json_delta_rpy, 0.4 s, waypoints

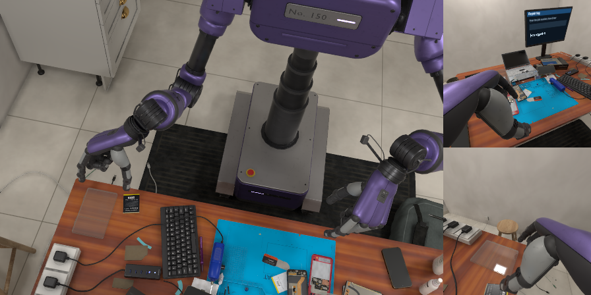R 737 -662 97, 46 0 -89, 1 -100 1, 96, tips 27 -1 218, 27 165 219, 11 76 130, -17 71 115, -37 68 104. L 745 155 195, 1 -49 -87, -100 1 -1, 64, tips 27 -20 218, 26 -144 220, 11 -76 130, -17 -71 116, -37 -69 105. Camera 1466 -194 1694, -52 -4 -85, -18 98 7

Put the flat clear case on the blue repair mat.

{"right": {"position": {"x": 47.0, "y": -16.4, "z": -21.4}, "grip": 0.47, "thumb": {"thumb_x": 0.0, "thumb_y": 16.5, "thumb_z": 1.2}, "index": {"index_x": 0.0, "index_y": -17.0, "index_z": 1.3}, "middle": {"middle_x": 0.0, "middle_y": 0.0, "middle_z": -2.3}, "ring": {"ring_x": 0.0, "ring_y": 0.0, "ring_z": -2.3}, "little": {"little_x": 1.1, "little_y": 0.0, "little_z": -1.3}}, "left": {"position": {"x": 0.0, "y": -0.1, "z": 0.1}, "index": {"index_x": 0.0, "index_y": -0.2, "index_z": 0.0}, "middle": {"middle_x": 0.0, "middle_y": 0.8, "middle_z": -0.5}, "ring": {"ring_x": -0.1, "ring_y": -0.2, "ring_z": 0.1}, "little": {"little_x": 0.3, "little_y": 0.1, "little_z": 0.2}}}
